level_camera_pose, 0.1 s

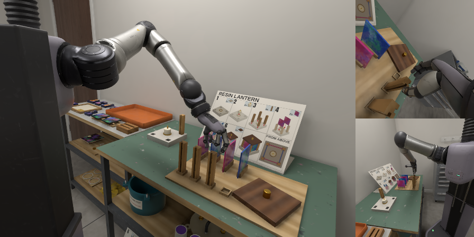R 131 281 580, 0 100 0, 79 0 -62, 39, tips 13 14 104, 20 65 105, 5 65 105, -9 34 56. Base. Camera 438, 1 31 95, 100 -4 0
R533570395500600500579500438039t500500500i500500500m500500500r500500500 B500500500

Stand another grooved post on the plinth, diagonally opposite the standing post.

R533573395500600500579500438039i499501500m499500500
